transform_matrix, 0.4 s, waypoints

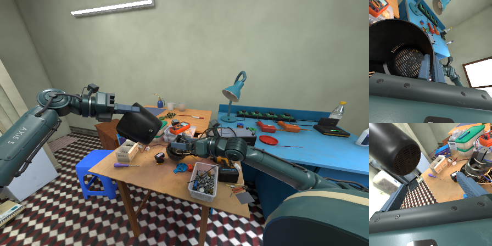R 493 -253 284, 86 45 -24, 37 -87 -32, 110. L 578 -97 425, 4 -96 -28, -73 -22 65, 6. Camera 110 -45 576, 79 -44 -42, -49 -87 0
right matrix: 0.354 0.367 0.860 0.493 -0.188 -0.873 0.449 -0.253 0.916 -0.321 -0.240 0.284; gripper: 0.110
left matrix: 0.686 -0.727 0.035 0.578 -0.181 -0.217 -0.959 -0.097 0.705 0.651 -0.280 0.425; gripper: 0.006

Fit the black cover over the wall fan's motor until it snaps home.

right matrix: 0.230 0.617 0.753 0.475 -0.207 -0.725 0.657 -0.239 0.951 -0.307 -0.039 0.310
left matrix: 0.787 -0.617 -0.003 0.547 -0.009 -0.008 -1.000 -0.105 0.617 0.787 -0.012 0.453; gripper: 0.004
